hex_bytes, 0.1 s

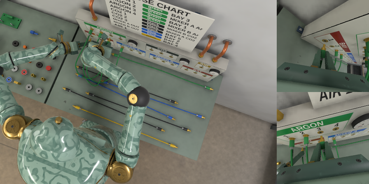R -161 1044 424, 22 77 60, 94 0 -34, 15. L -296 1162 476, 73 55 41, 67 -70 -24, 15. Base. Camera 2072, 0 99 16, 100 0 0

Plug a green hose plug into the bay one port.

81C809817800800800FFF814804815800800800FFF800800800
